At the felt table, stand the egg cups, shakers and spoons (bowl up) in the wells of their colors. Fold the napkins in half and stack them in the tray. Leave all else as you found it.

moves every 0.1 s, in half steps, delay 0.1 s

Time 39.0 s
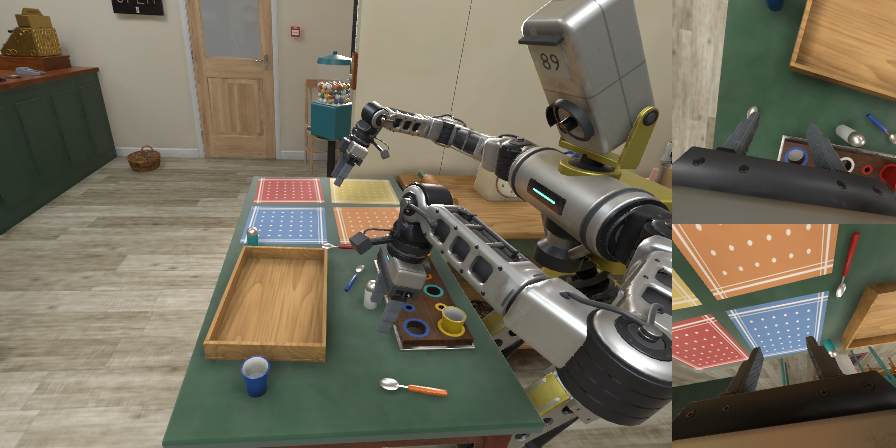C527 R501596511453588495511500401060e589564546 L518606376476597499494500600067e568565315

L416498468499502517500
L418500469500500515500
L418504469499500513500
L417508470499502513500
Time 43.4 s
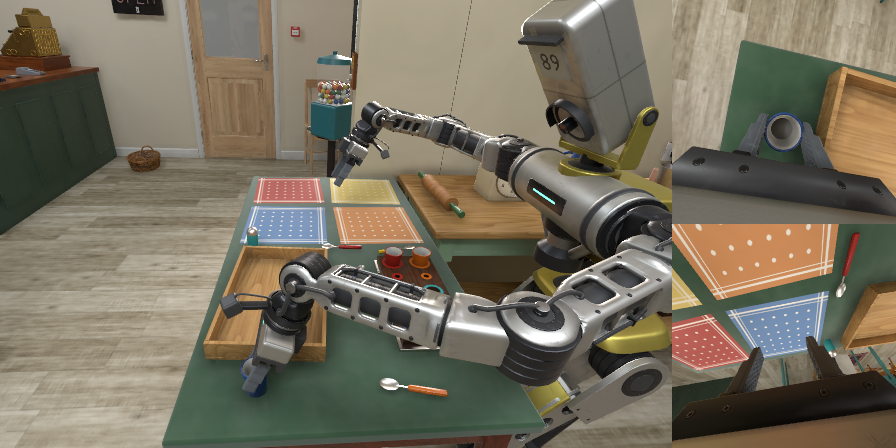C527 R501596511453588495511500401060e589564546 L467625359459591499495499600045e557573332

hold
L502482501
L504460500
L506436501
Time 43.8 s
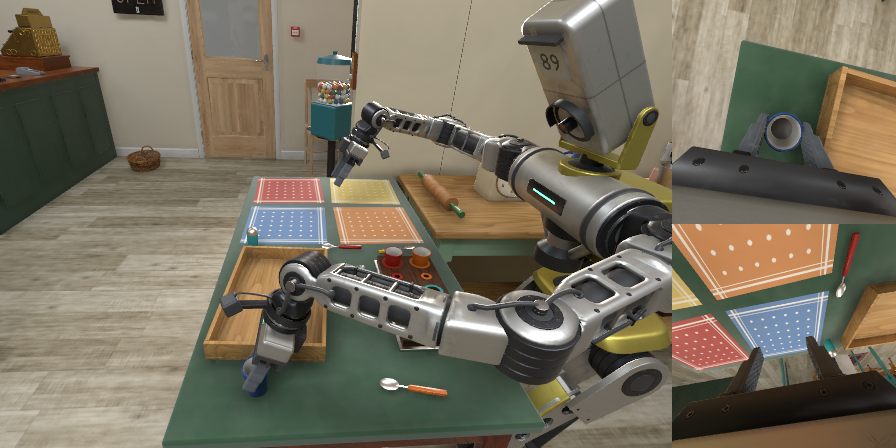C527 R501596511453588495511500401060e589564546 L467624359459591498495500600045e557573332

L514426504
L534434512500502500500e515468471
L556450522e521476461
L572472529500502500500e528490455
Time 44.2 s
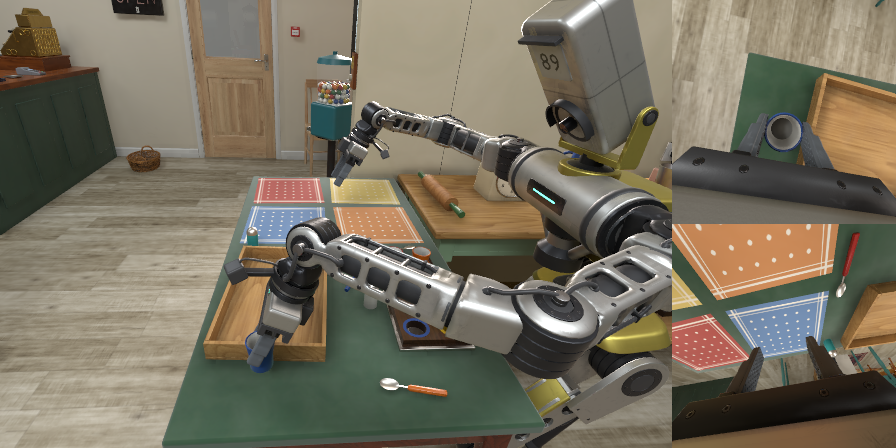C527 R501596511453588494511500401060e589564546 L471610360459591498496500600045e558567329

L579490534e526498461
L581502535501502498500e527502464
L583502536501504498500e525498467
L582502538
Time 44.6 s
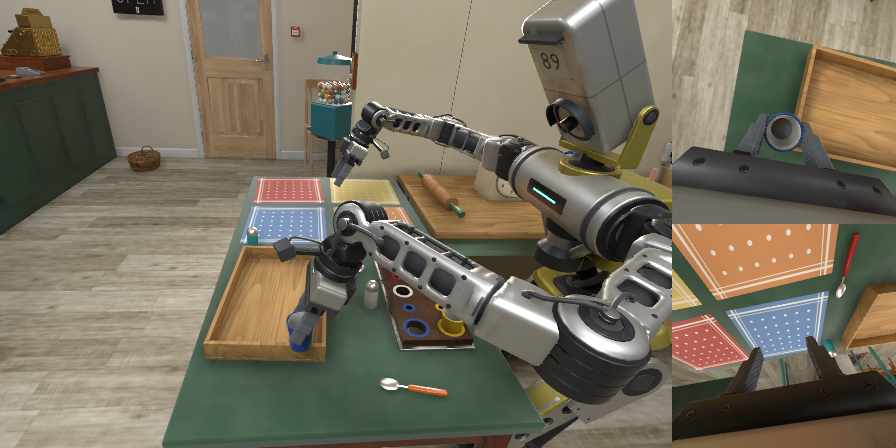C527 R501596511453588494511500401060e589564546 L487606367458591499497500600045e564565320

L582502538501502498500
L583502536501502498500
L583502536
L582502538500502500500
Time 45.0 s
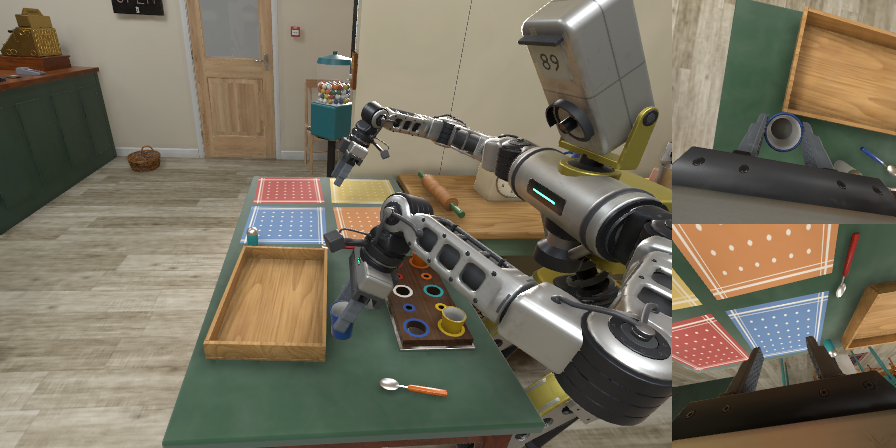C527 R501596511453588494511500401060e589564546 L505606375459591500499500600045e568565315

L582504538501504498500
L583502536501504498500e500494500
L581502535
L580504537500502500500
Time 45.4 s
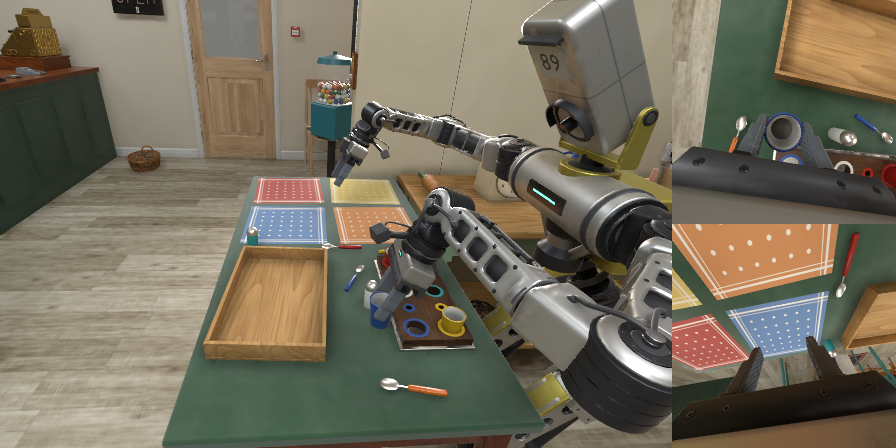C527 R501596511453588495511500401060e589564546 L523606382459591501501500600045e569565314

L578510536
L562524529501502498500
L541536520
L523538512
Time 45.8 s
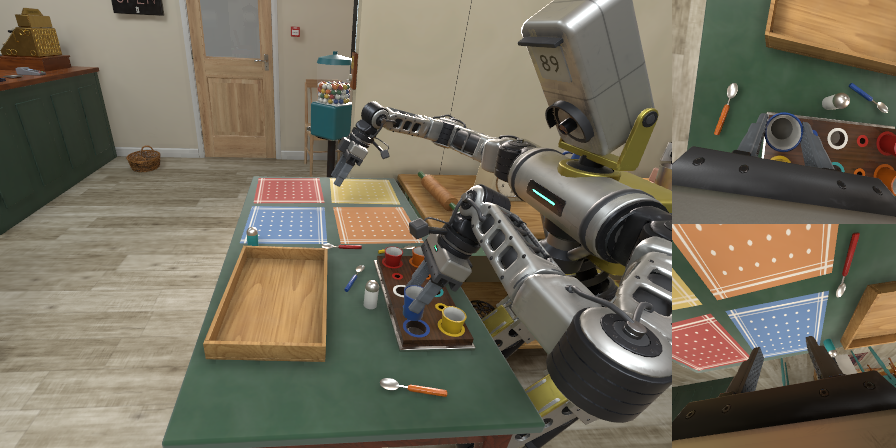C527 R501596511453588494511500401060e589565546 L538609389458591501503500600045e566566317

L510532507
L503518503
hold
L500500500
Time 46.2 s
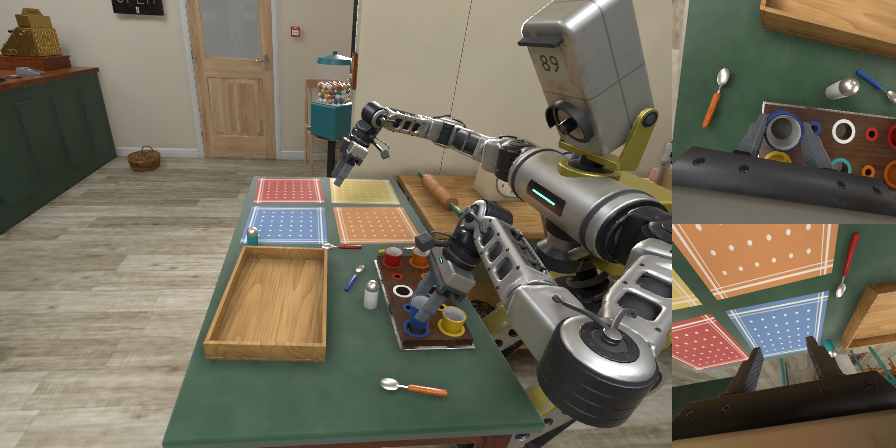C527 R501596511453588495511500401060e588565546 L541615391459591502503500600045e565570318

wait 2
L500502500
L499506502
L499510502
L499512502
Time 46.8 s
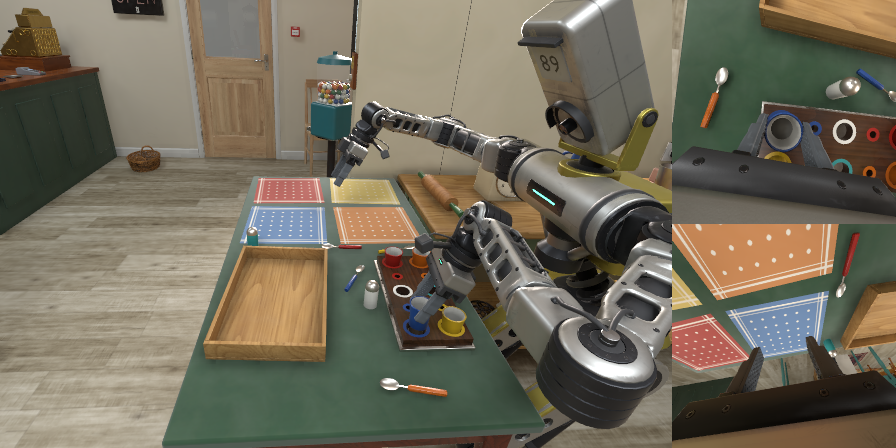C527 R501596511453588495511500401060e589565546 L541616391459591502503500600045e565571318

L500512500
L500512500
L500512500
L500510500
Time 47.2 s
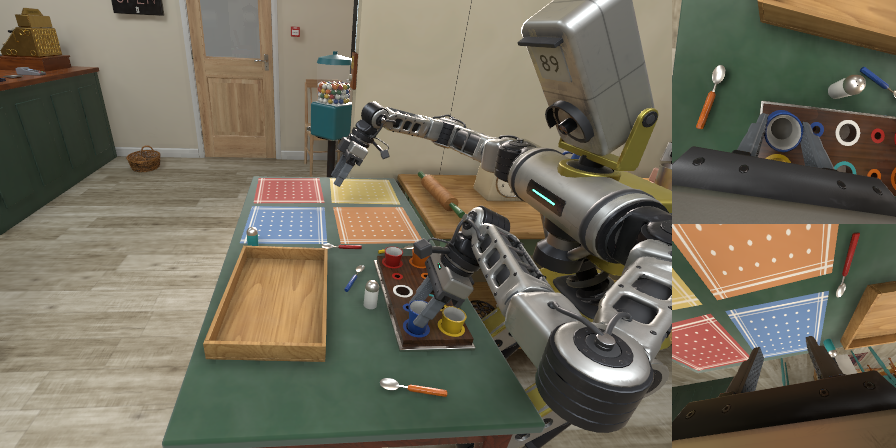C527 R501596511453588495511500401060e589565546 L541619392459591502503500600045e565572319

L500510500
L500512500
L500512500
L500510500
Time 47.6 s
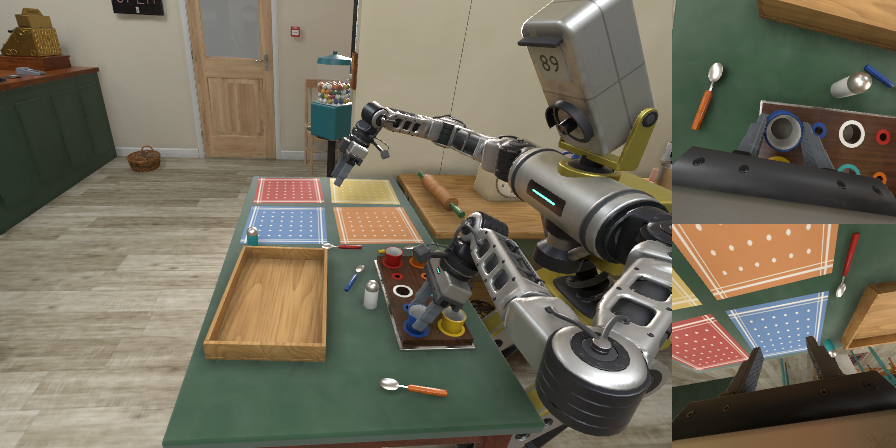C527 R501596511453588495511500401060e589565546 L541621392459591502503500600045e566574319

L500510500
L500508500
L500504500
hold
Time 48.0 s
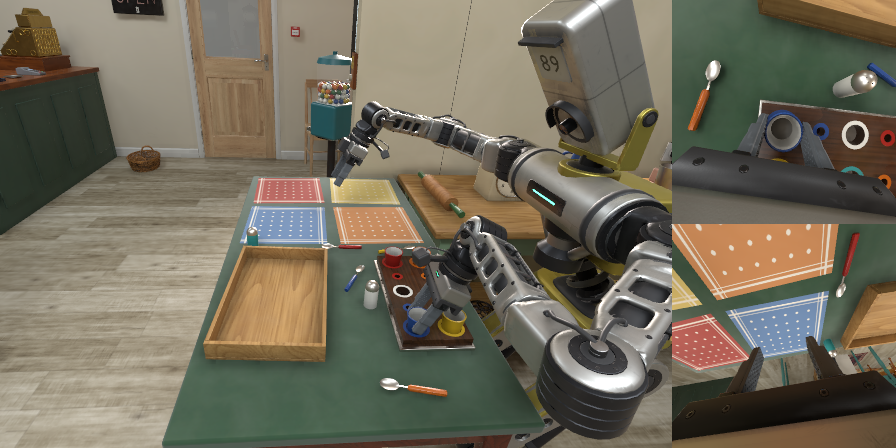C527 R501596511453588495511500401060e589565546 L541623392459591502503499600045e566575318

hold
L500504500498502499519
hold
L500502500500500500500
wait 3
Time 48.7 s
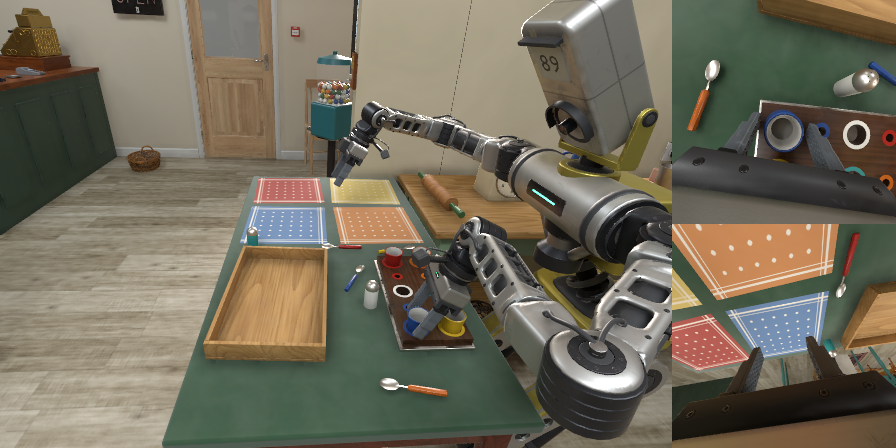C527 R501596511453588495511500401060e589565546 L541623392459591501503500600064e566575319

L503482499e499482497
L504460500
L503438503501498498500
L499428508501498494497
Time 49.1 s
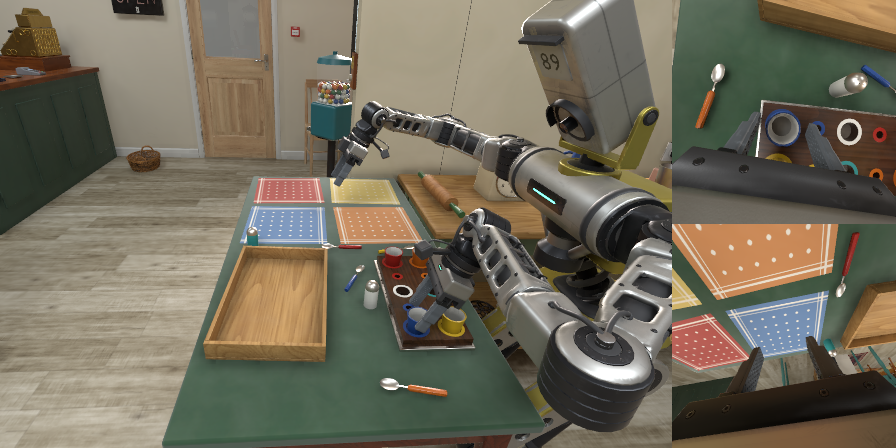C527 R501596511453588494511500401060e589564546 L542619391459591502503500600064e566572318

L483440525501496483500
L465462541499494473497
L454482550499492467500
L454492552501492468497
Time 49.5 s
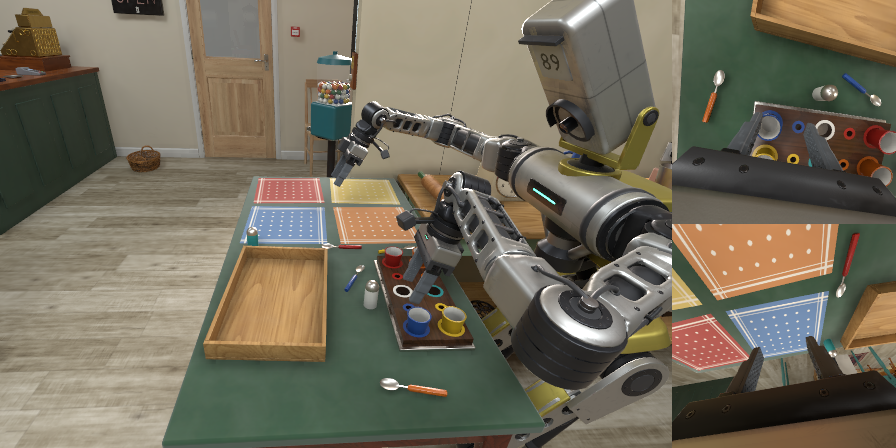C527 R501596511453588495511500401060e589564546 L537606398473596500499500600059e560565325

L454500552501492468500
L451504553500492470500
L457516549501494478500
L466528542501496487500
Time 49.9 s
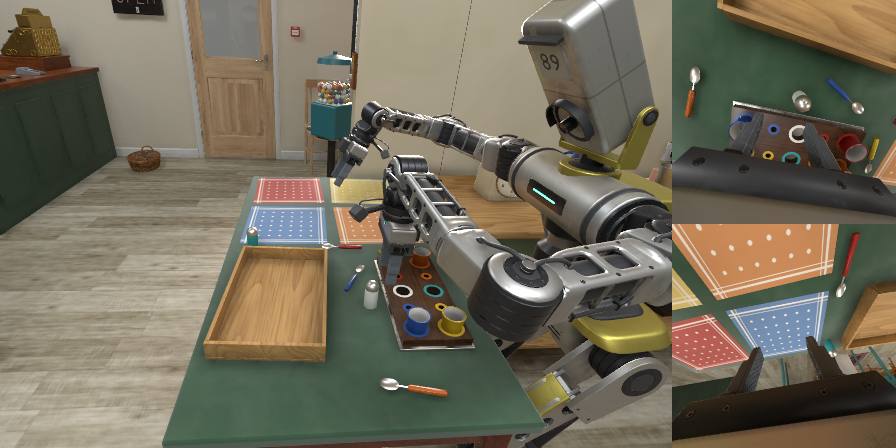C527 R501596511453588495511500401060e589564546 L527606409496600500493500600056e553565340

L476530531
L483524519
L492514509
hold
